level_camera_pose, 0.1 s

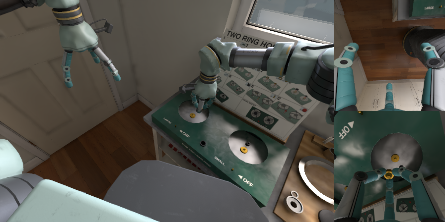R 145 464 418, 0 100 0, 32 0 95, 18, tips 0 -17 147, 14 8 146, -15 9 146. L -236 278 403, 0 100 0, 96 0 -29, 142, tips 0 82 147, 71 -41 147, -71 -41 147. Base. Head 17 49. Camera 563, 0 76 65, 100 0 0
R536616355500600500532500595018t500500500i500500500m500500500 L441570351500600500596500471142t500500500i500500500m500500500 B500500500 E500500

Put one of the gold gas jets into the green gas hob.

R537616355500600500532500595002t501511495i492495496m512492494 L441569351500600500596500471142 B506508521
